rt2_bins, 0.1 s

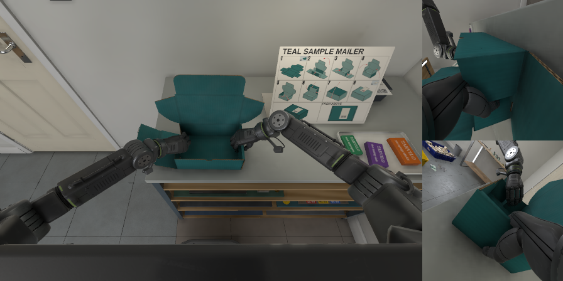R 479 -108 19, 2 14 -99, 0 99 14, 6, tips 13 26 104, 17 45 105, 3 45 104, -10 53 102, -24 48 92. L 504 114 37, 76 -4 -65, 5 100 -1, 0, tips 14 -38 102, 18 -48 105, 4 -47 104, -11 -45 102, -23 -46 92. Base. Head 0 57. Camera 119 1 646, 54 0 -84, 0 -100 0

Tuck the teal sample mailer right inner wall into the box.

0 128 128 128 128 128 128 229 128 128 128 128 129 128 128 129 128 128 129 128 128 128 128 128 128 128 128 128 128 255 128 128 128 128 128 128 128 128 128 128 128 128 128 128 128 128 128 128 128 128
